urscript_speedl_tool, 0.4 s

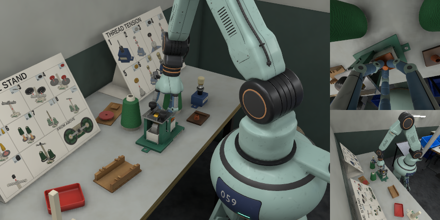R 25 737 1181, -8 99 -14, 100 9 4, 9, tips 0 -11 146, 12 7 146, -11 7 146. Base. Camera 808, 2 52 85, 100 -3 0

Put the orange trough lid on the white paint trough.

speedl(in_tool([0.005, 0.010, 0.001, 0.02, 0.03, -0.01]), a=5)
rq_move(255)
set_thumb([0.000, 0.000, 0.000])
set_index([0.000, 0.000, 0.000])
set_middle([0.000, 0.000, 0.000])
set_base([0.000, 0.000, 0.000])
